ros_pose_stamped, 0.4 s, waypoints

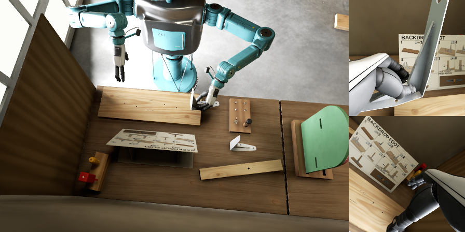R 518 -157 341, 0 0 -100, 100 0 0, 96, tips 15 -12 123, 21 106 124, 4 106 125. L 598 209 220, 17 -67 -73, -97 -25 0, 5, tips 15 -36 124, 20 -56 125, 3 -57 125. Base. Camera 1054 153 1294, -33 -4 -94, -14 99 1
right_pose: {position: {x: 0.5175, y: -0.1574, z: 0.3408}, orientation: {x: -0.707, y: -0.707, z: 0.001, w: 0.000}}
right_gripper: {position: 0.0960}
right_thumb: {thumb_x: 0.0150, thumb_y: -0.0120, thumb_z: 0.1231}
right_index: {index_x: 0.0212, index_y: 0.1056, index_z: 0.1242}
right_middle: {middle_x: 0.0040, middle_y: 0.1063, middle_z: 0.1253}
left_pose: {position: {x: 0.5976, y: 0.2087, z: 0.2197}, orientation: {x: 0.736, y: -0.566, z: 0.292, w: 0.228}}
left_gripper: {position: 0.0054}
left_thumb: {thumb_x: 0.0147, thumb_y: -0.0361, thumb_z: 0.1243}
left_index: {index_x: 0.0202, index_y: -0.0559, index_z: 0.1252}
left_middle: {middle_x: 0.0032, middle_y: -0.0570, middle_z: 0.1253}
base: {forward: 0.0000, left: 0.0000, turn_left: 0.000}

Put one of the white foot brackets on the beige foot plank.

right_pose: {position: {x: 0.5166, y: -0.1575, z: 0.3415}, orientation: {x: -0.707, y: -0.707, z: 0.000, w: 0.000}}
left_pose: {position: {x: 0.5764, y: 0.0789, z: 0.1475}, orientation: {x: 0.699, y: -0.611, z: 0.279, w: 0.245}}
left_gripper: {position: 0.0000}
left_thumb: {thumb_x: 0.0161, thumb_y: -0.0572, thumb_z: 0.1163}
left_index: {index_x: 0.0197, index_y: -0.0431, index_z: 0.1202}
left_middle: {middle_x: 0.0040, middle_y: -0.0492, middle_z: 0.1216}
